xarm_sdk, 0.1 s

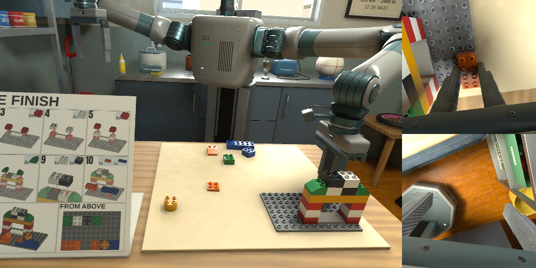R 484 -359 270, 0 0 -100, 0 -100 0, 128. L 579 505 35, 0 0 -100, -87 -50 0, 30. Base. Camera 1198 438 399, -83 -39 -39, -44 90 5
right.set_servo_cartesian([484.4, -359.1, 269.9, -180.0, 0.2, 0.0])
right.set_gripper_position(850)
left.set_servo_cartesian([578.6, 504.6, 35.0, -179.8, -0.2, -60.3])
left.set_gripper_position(201)
base.move(0.0, 0.0, 0.0)

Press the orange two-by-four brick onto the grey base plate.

right.set_servo_cartesian([484.6, -358.5, 270.9, -180.0, 0.1, 0.0])
left.set_servo_cartesian([578.5, 504.9, 37.3, -179.9, -0.2, -60.3])
left.set_gripper_position(121)
base.move(0.1, 0.0, 0.0)
